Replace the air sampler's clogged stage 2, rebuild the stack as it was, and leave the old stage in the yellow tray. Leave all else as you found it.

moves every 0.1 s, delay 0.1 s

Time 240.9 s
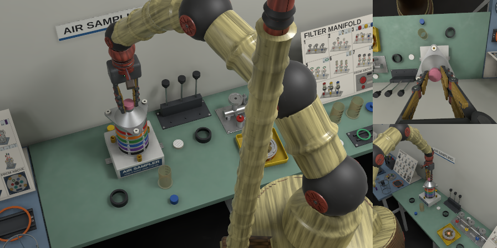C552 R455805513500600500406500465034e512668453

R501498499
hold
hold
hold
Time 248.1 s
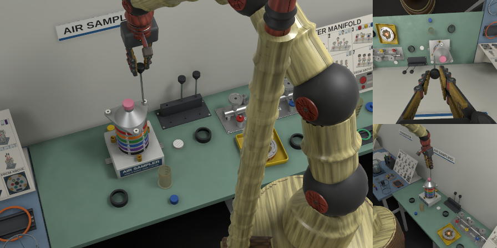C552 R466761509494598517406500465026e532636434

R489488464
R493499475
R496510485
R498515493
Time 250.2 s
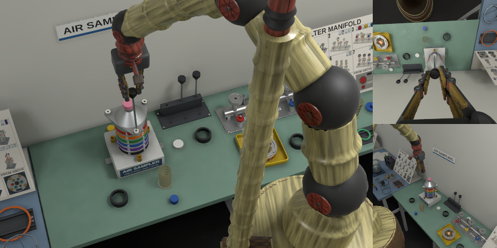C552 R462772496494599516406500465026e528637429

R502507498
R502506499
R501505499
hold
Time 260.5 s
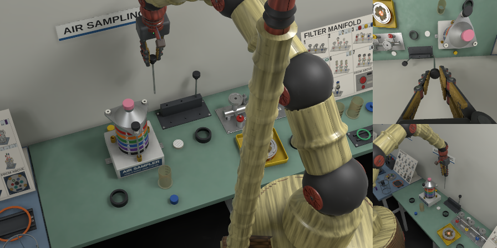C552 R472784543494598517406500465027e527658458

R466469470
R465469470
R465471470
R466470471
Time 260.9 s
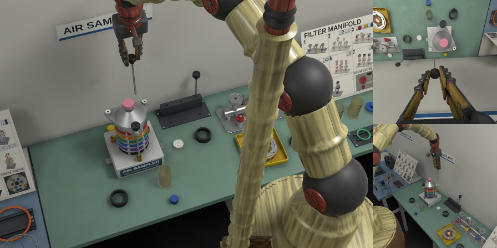C552 R457772531494598517406500466027e522652449

R467471471
R471474474
R476480478
R484493485
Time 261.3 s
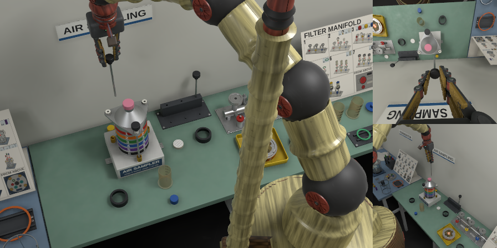C552 R442761520494598517406500466027e518648441

R490505491
R496513495
R499511498
R502505499
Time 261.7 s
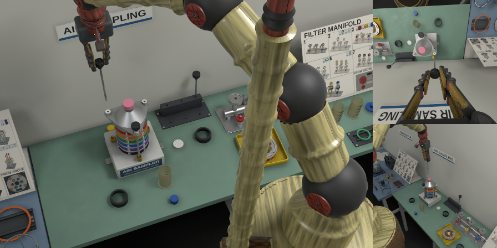C552 R437762515494598516406500466027e515650440

hold
R502497498
hold
hold
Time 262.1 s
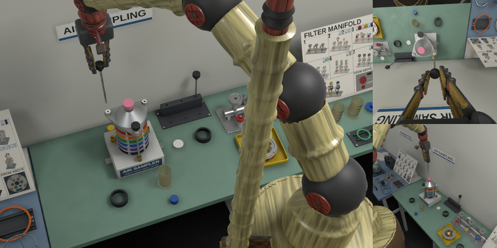C552 R437764515494598517406500465027e514650440

hold
hold
hold
hold
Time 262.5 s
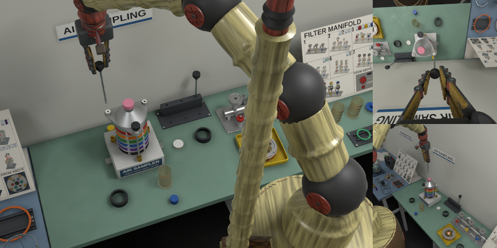C552 R437764515494598516406500465027e514650440

hold
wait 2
R502505498
R503511498
R503516498
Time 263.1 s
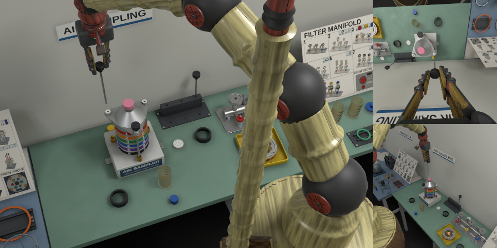C552 R437766515494598516406500466027e514651440

R502515499500500501500
R502514498
R502510499
R502507498
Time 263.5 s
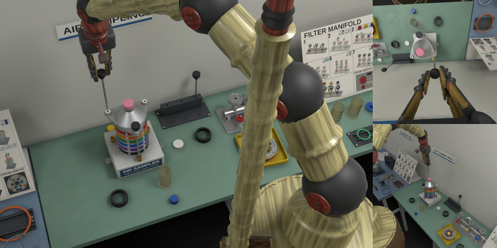C552 R437773515493598516406499465027e513653442

R502506498
R501506498
R501505499
hold
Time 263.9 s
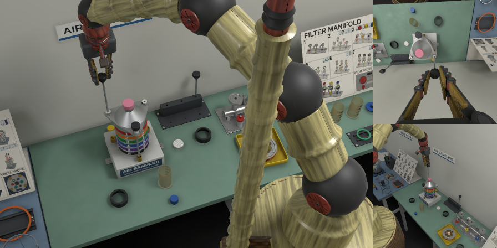C552 R437776515493598516406499466027e512655442

R502499499
hold
hold
R501506499
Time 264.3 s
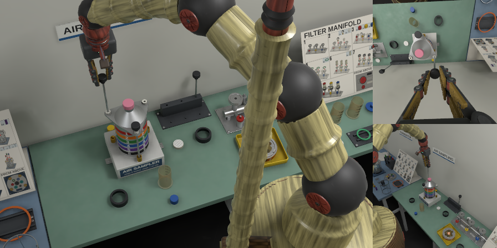C552 R437777515493598516406499465027e512655443

R501516499
R501528499
R500534500
R501537500
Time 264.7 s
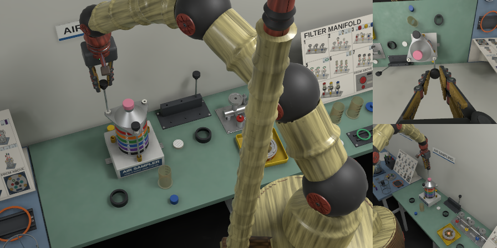C552 R437785515494599516406499466027e510659444

R501537500
R502533499
R502528498
R501519498
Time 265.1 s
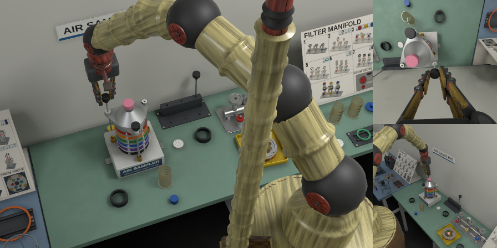C552 R437801516494599516406500465027e506668448

R501512499
R501505499
hold
hold
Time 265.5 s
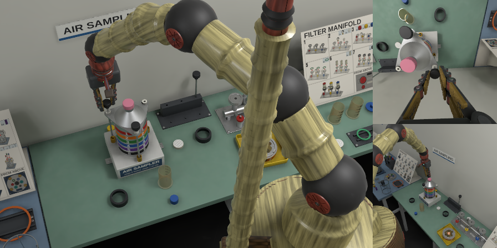C552 R437807516493598516406499465027e505672449

hold
R502499498
R502501498
R502503498
R501505499
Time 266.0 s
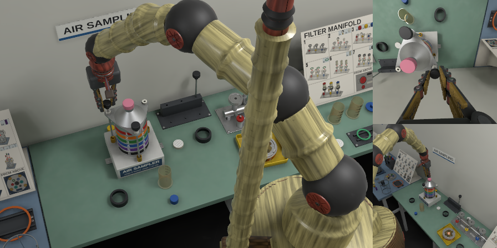C552 R437807515493598516406499465027e505672449

R501505499
R501504499
hold
R502499498
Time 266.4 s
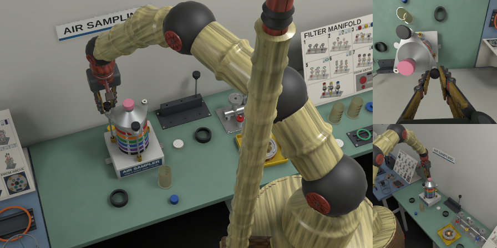C552 R437810516493598516406499465027e504674450

hold
hold
R501497498500500500513
Re493506506
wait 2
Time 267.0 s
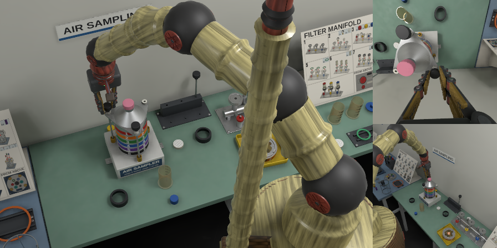C552 R437810516493598516406499465026e504674450

hold
hold
hold
hold
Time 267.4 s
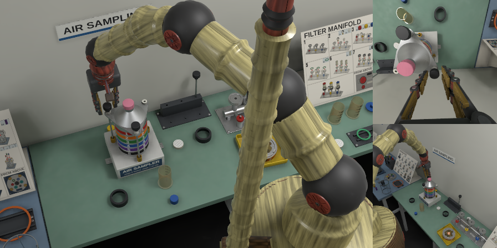C552 R437810515493598516406499465040e504674450

hold
hold
R502488499
R502477499500500500503
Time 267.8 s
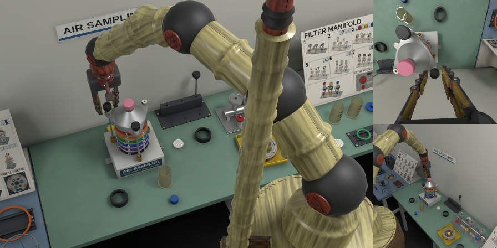C552 R437810515493598516406499465040e504674450

R503463501
R508459502
R517462511
R528475518
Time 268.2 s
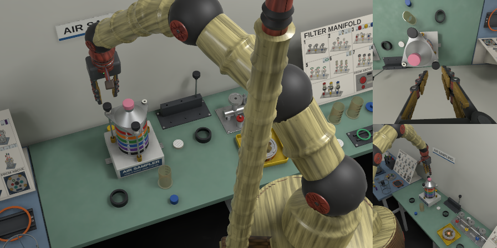C552 R439796517493598516406499465040e507666448

R537491525
R542501529
R545506530
R545505530
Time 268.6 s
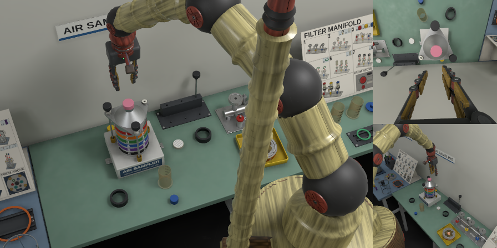C552 R454794528493599516406499465043e516662452

R545505529
R545506529
R545506529501500499500
R545506530
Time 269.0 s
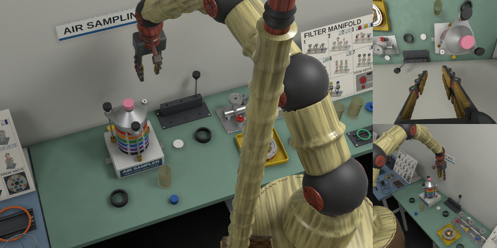C552 R473797541493599516406499465043e524663460

R544506530
R545506530
R545506530
R544507529
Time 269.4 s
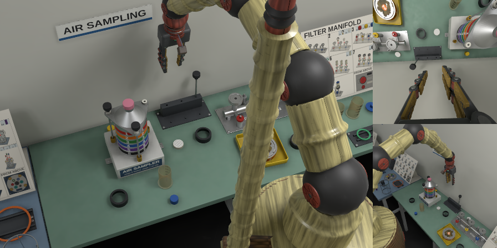C552 R491800554493599516406499465043e533666467

R542515527
R537523525
R528535518
R518542512
